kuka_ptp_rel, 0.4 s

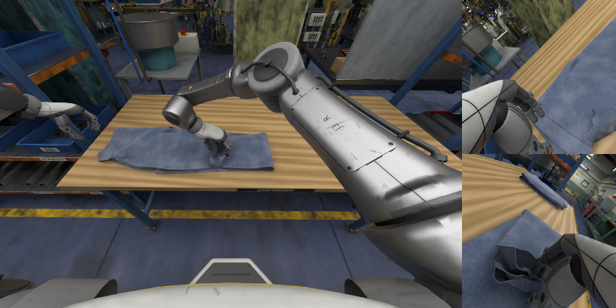R joints 105 4 -111 55 -75 99 -27, 585 58 37, 0 -6 -100, 0 -100 6, 30, tips 15 27 134, 25 74 136, 7 74 135, -11 74 132. L joints 15 81 -3 103 86 -66 -2, 586 553 132, 0 0 -100, -94 34 0, 41, tips 14 -22 134, 25 -80 135, 7 -79 136, -11 -80 131. Torso joints 628. Base. Head 0 49. Camera 133 4 524, 66 0 -75, 0 -100 0

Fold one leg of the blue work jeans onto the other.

R: PTP_REL {A1 -0.16, A2 1.02, A3 1.03, A4 1.02, A5 0.18, A6 -1.61, A7 0.41}
